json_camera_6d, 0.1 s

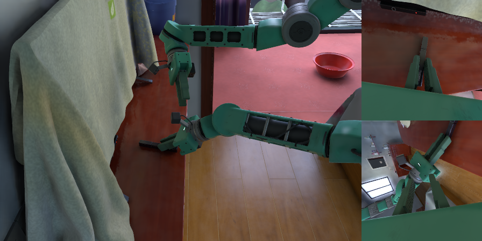R 11 -52 931, 13 92 -37, -20 39 90, 34. L -63 77 964, -77 32 55, 28 -61 74, 13. Base. Camera 664, -4 -79 -62
{"right": {"position": [0.011, -0.052, 0.931], "rotation": [-0.972, 0.042, -0.232, -0.198, 0.391, 0.899], "gripper": 0.034}, "left": {"position": [-0.063, 0.077, 0.964], "rotation": [-0.571, -0.728, -0.378, 0.280, -0.606, 0.744], "gripper": 0.013}, "base": [0.000, 0.000, 0.000]}

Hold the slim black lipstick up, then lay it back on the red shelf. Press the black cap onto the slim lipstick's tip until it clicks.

{"right": {"position": [0.011, -0.053, 0.931], "rotation": [-0.972, 0.042, -0.232, -0.198, 0.392, 0.899], "gripper": 0.034}, "left": {"position": [-0.062, 0.078, 0.965], "rotation": [-0.570, -0.729, -0.380, 0.281, -0.607, 0.743], "gripper": 0.031}, "base": [0.000, 0.000, 0.000]}
